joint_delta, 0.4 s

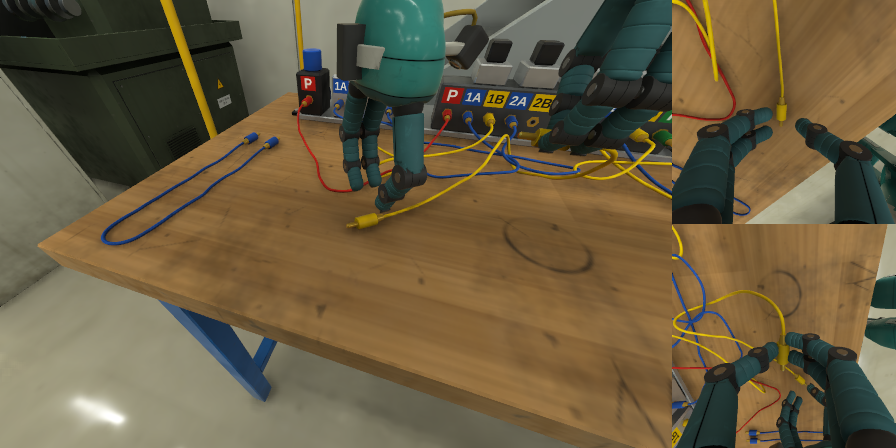R joints 74 63 -56 119 89 -96 -90, 388 -190 125, 0 -1 -100, -95 32 0, 6, tips 0 -14 145, 12 9 146, -12 10 146. L joints 95 26 -83 92 89 -80 105, 404 -41 60, -1 1 -100, -94 -34 0, 25, tips 0 21 145, 12 -21 147, -12 -20 146. Torso joints 483. Base. Head 0 43. Camera 191 0 203, 73 0 -68, 0 -100 0

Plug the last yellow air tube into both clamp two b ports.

R500500500500500500500494t500528484i500480490m500478489 L490486479477490522495499t500499500i500500500m500501500 E500500
